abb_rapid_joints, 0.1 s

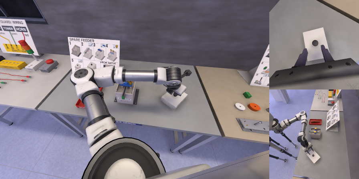R joints -24 93 86 130 110 69 -49, 581 -343 117, 27 -46 -85, -87 -49 -1, 46. Torso joints 596. Base. Camera 246 -17 584, 64 -14 -75, -22 -98 0
MoveAbsJ [-24.3,92.6,86.1,129.6,109.8,69.4,-49.1], vmax, fine, tool0;
g_MoveTo 46.4;
Set_torso [595.6];
Set_base [0.0,0.0,0.0];

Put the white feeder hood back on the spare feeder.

MoveAbsJ [-23.1,91.6,87.8,128.9,112.5,68.8,-50.7], vmax, fine, tool0;
Set_base [0.0,0.1,0.0];
